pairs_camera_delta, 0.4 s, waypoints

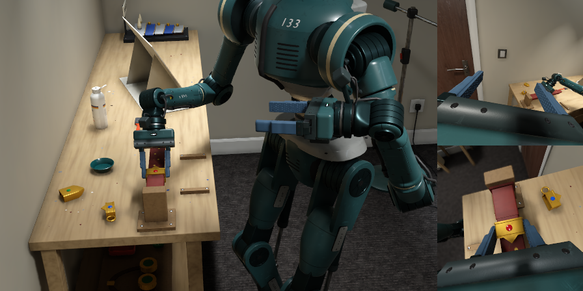R -173 78 1552, 5 99 -11, -100 5 -5, 54. L 95 -55 1049, -96 -5 28, 28 -35 89, 110. Base. Camera 890, -2 -88 -48

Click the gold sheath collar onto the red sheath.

R: position x=+1 y=+7 z=-13 rotation rx=+0.0 ry=-0.1 rz=-0.1 grip=-9 | L: position x=+0 y=+0 z=+0 | base forward=+0 left=+0 turn_left=+0.0
